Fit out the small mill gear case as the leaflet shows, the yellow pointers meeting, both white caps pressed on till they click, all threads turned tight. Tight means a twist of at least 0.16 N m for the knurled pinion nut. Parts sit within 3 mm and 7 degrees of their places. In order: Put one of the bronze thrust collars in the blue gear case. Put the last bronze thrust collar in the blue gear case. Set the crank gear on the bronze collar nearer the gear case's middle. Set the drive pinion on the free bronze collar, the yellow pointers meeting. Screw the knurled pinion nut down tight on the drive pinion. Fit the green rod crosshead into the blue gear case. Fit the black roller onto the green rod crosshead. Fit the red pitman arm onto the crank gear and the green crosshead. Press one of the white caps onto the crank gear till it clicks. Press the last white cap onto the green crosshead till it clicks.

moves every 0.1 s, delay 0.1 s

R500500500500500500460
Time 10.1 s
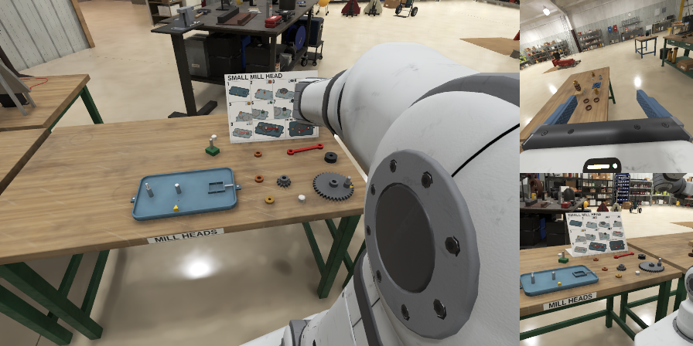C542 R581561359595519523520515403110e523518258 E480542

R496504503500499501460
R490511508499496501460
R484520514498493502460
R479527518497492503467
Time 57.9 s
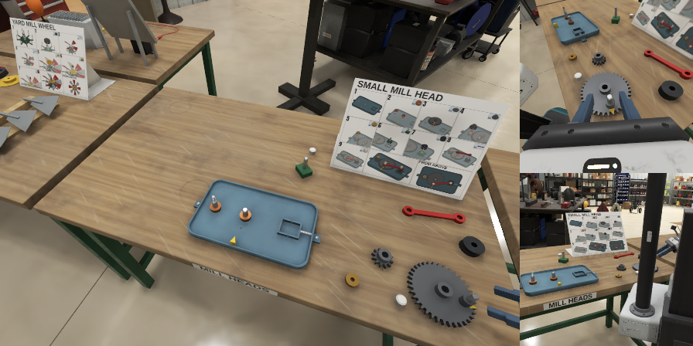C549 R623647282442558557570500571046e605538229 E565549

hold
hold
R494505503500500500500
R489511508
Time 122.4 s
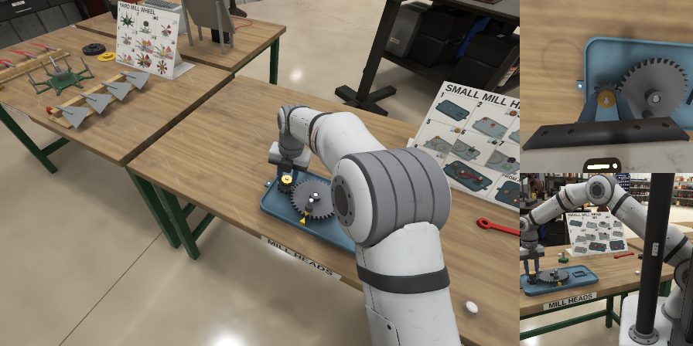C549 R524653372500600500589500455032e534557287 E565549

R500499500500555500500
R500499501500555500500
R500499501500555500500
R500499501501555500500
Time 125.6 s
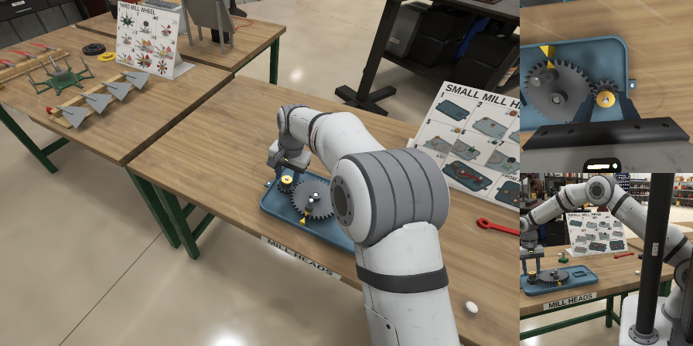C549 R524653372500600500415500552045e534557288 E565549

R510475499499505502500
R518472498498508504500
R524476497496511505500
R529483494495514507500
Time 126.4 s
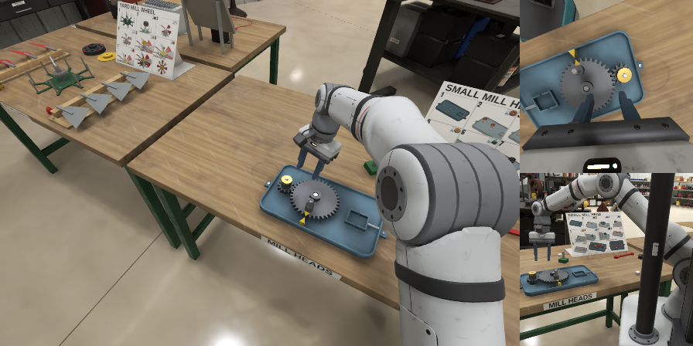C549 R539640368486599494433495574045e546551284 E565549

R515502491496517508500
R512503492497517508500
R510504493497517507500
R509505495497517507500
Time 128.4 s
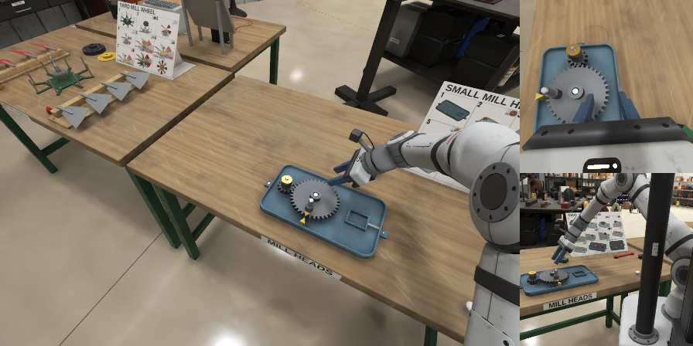C549 R559648371453580536555495583045e565547277 E565549

R518502512503518504500
R519501511503519504500
R522501511503519504500
R523501511503518503500
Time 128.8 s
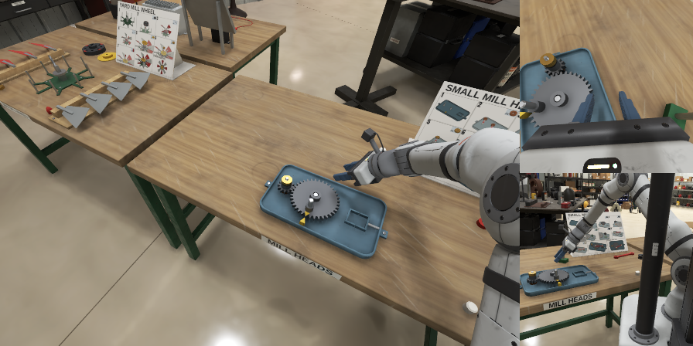C549 R566649376459576551575496566045e567547276 E565549

R525500510504518503500
R527500509504519503500
R529500508504519503500
R531499508504519503500
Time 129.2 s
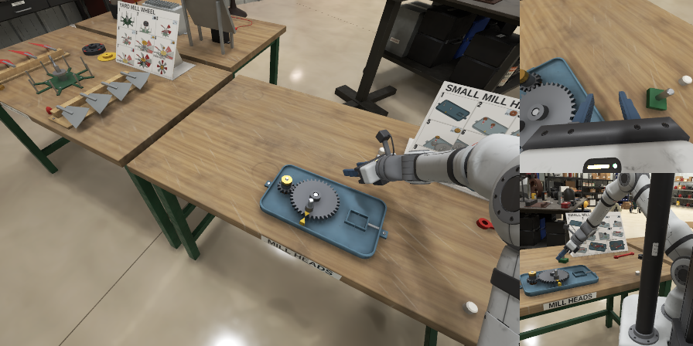C549 R577649380471571564590497543045e570547276 E565549

R532498509505518503500
R533495510506517503500
R532493511507515502500
R530491512507512501500
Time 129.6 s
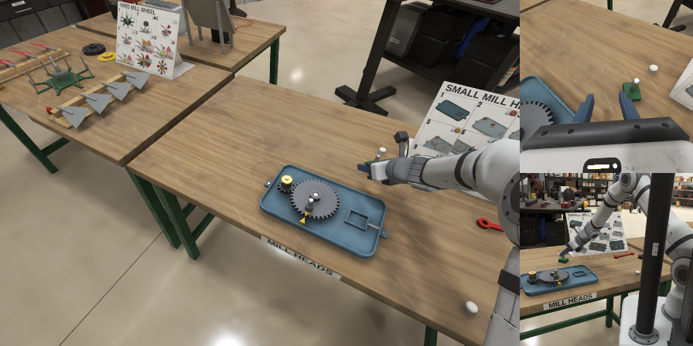C549 R590648383486565575598499519045e572548276 E565549

R524490512506509501500
R520490511505507501500
R514492507503505500500
R506496503502503500500
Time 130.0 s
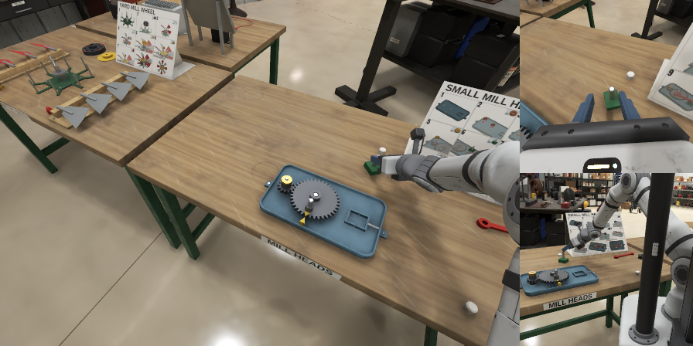C549 R600645388496558581600500505045e575549276 E565549

R501498501
hold
hold
hold
R499508504500499500500
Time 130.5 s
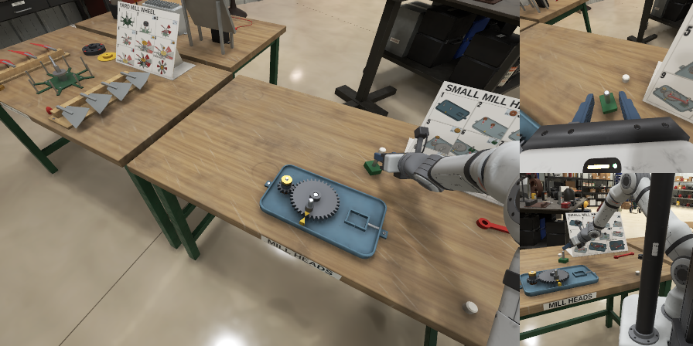C549 R602644389498557582600500502045e575549276 E565549

R499516509
R500523513499499500500
R500524513500499500500
R500522511
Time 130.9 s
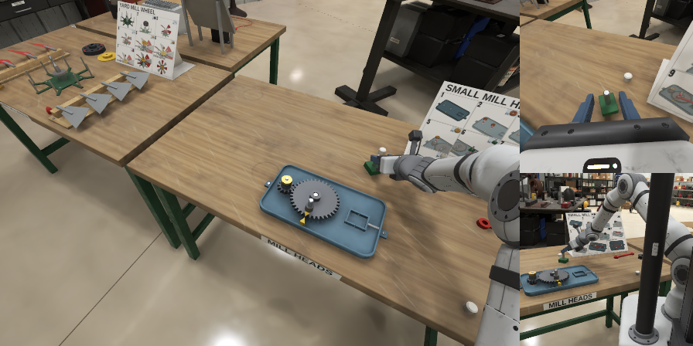C549 R602650392497558582600500503045e576554280 E565549

R500519509
R499514507
R499509505
R500505503
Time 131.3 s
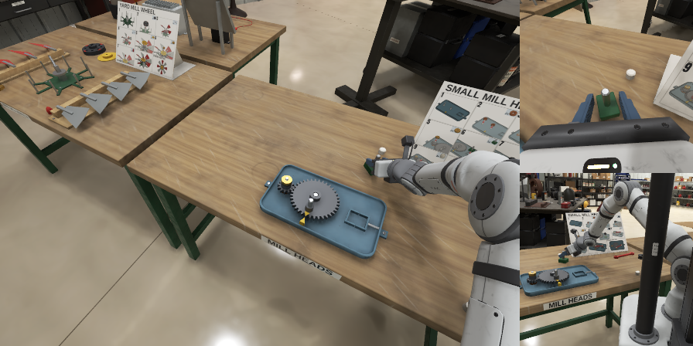C549 R602658396497557582600500504045e577561285 E565549

R500501501
hold
hold
R500500500
hold
R500500500500500500460
R500500500500500500460
R500500500500500500460
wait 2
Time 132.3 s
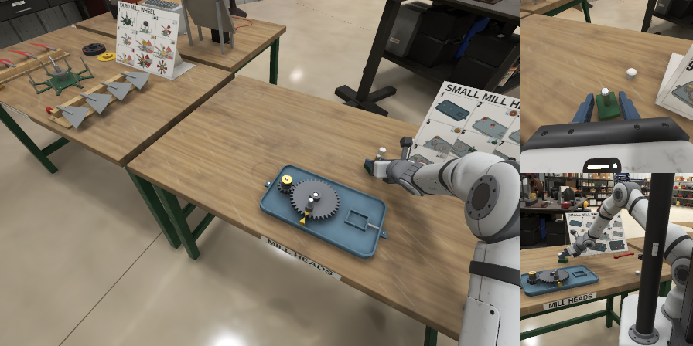C549 R602659397497557582600500504045e577562285 E565549

hold
R500499500500500500464
hold
hold
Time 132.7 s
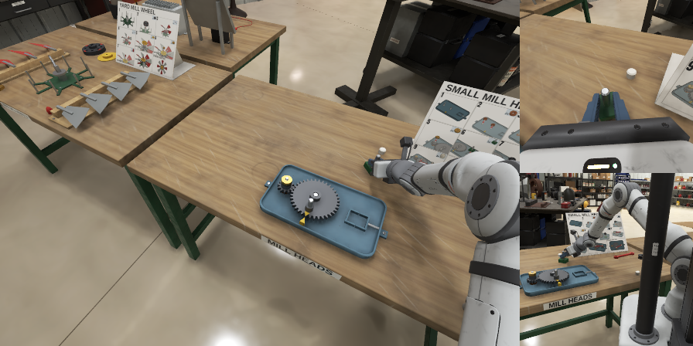C549 R602659397497557582600500504018e577562285 E565549

hold
R500495498
R500486496500499500500
R501476492500497500500
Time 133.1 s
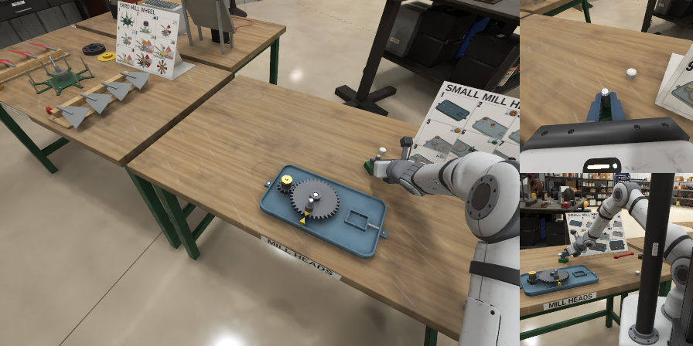C549 R602658396497557582600500504013e577562285 E565549

R501472485500495500500
R500476477500492500500
R498481470501489500500
R495486467501487500500
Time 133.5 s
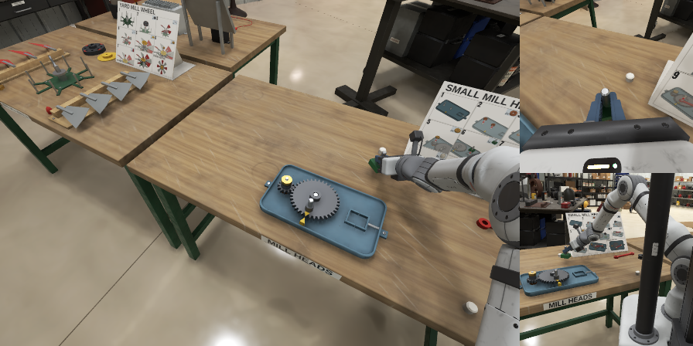C549 R602649391491558581599500510013e578554279 E565549

R492490466500487500500
R490493467500486500500
R488495467500486500500
R488497467500486500500
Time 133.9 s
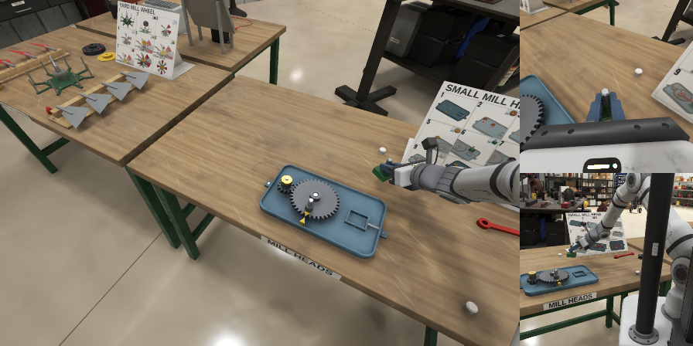C549 R599645377477557578596500529013e580547272 E565549

R487498467500486500500
R487500466500486500500
R487501465500486500500
R487501464500486500500
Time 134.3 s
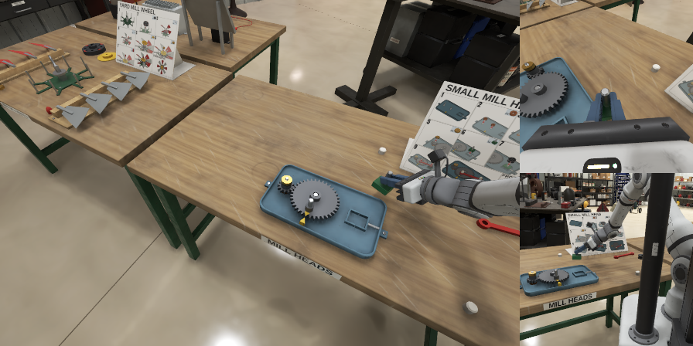C549 R594644364462558572589500547013e582543266 E565549

R487502463500486500500
R487503464501486500500
R488503465501487500500
R489503468500488500500
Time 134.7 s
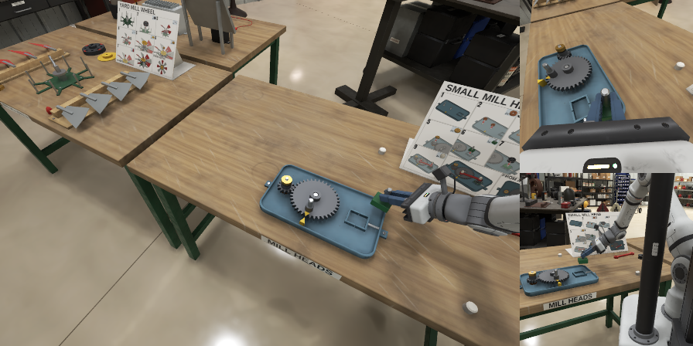C549 R588645349449558564578500563013e583541262 E565549

R490503472500490501500
R492503478500492501500
R494502482500494500500
R496500488500496500500
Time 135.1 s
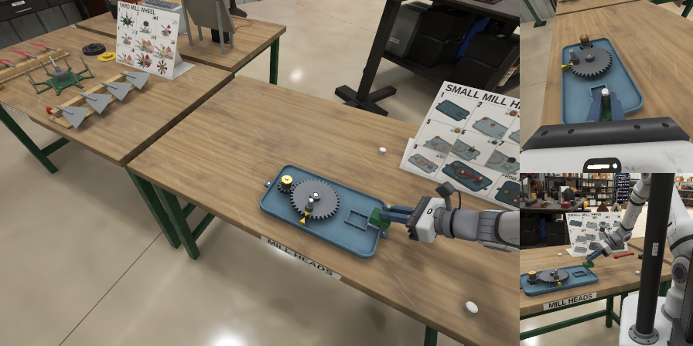C549 R584647337440557556568500573013e585540260 E565549

R498499494
hold
hold
hold
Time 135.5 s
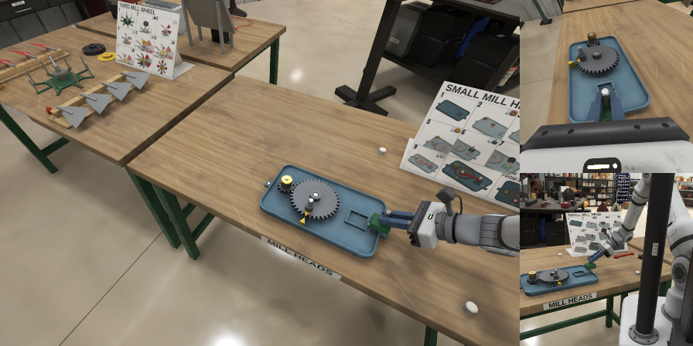C549 R583647334438558553566500576013e585539259 E565549

R494500505501499500500
R487502510
R480503515500499501500
R478502517500499501500
R480503515
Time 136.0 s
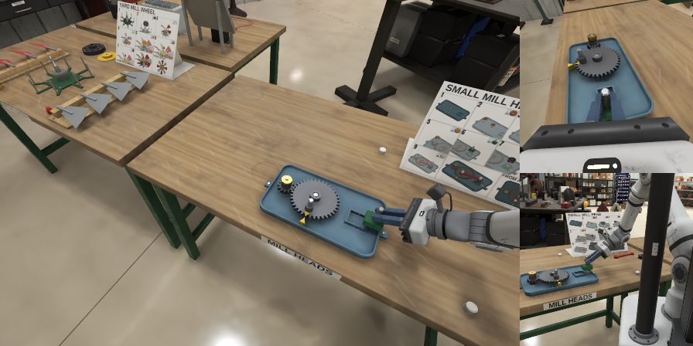C549 R578648338437557553565500576013e583540261 E565549

R485505511
R492507505
R498507502
R500506500
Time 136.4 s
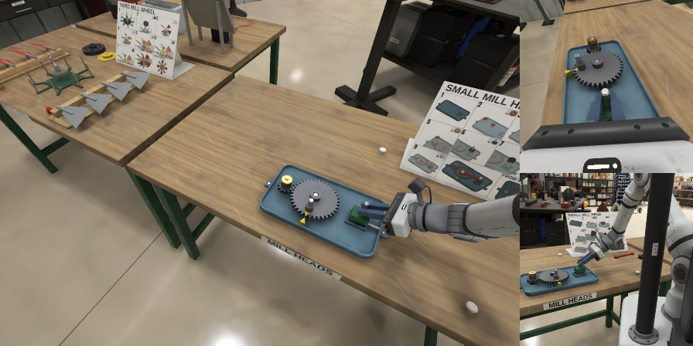C549 R572651343437557553564500577013e581542266 E565549

R500505499500499500500
R500505499
R500505499
R500505500
